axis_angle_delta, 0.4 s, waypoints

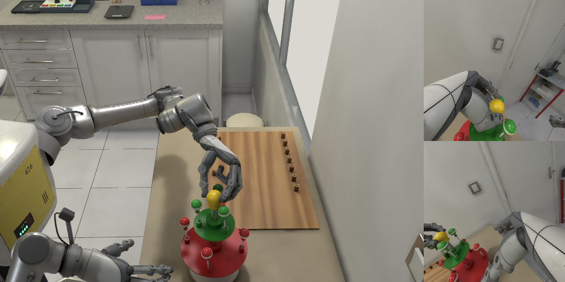R 509 -122 258, 43 73 -53, 85 -52 -2, 104, tips 9 -10 133, 25 112 135, 7 113 135, -11 113 131. L 627 53 300, -8 -76 -65, -100 10 1, 30, tips 15 -26 134, 28 -70 136, 5 -74 135, -11 -46 60. Base. Camera 752 -586 986, -16 76 -62, 98 20 0

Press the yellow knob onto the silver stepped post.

right position: 0.0 0.1 0.0
left position: 0.1 0.1 -0.4; rotation: -0.29 -0.95 0.14 0.3; gripper: 1.6; thumb: 0.5 -4.4 -1.9; index: -0.5 2.3 -0.9; middle: 0.1 2.3 -1.0; ring: 0.0 0.0 0.0
base: 0.0 0.0 0.0
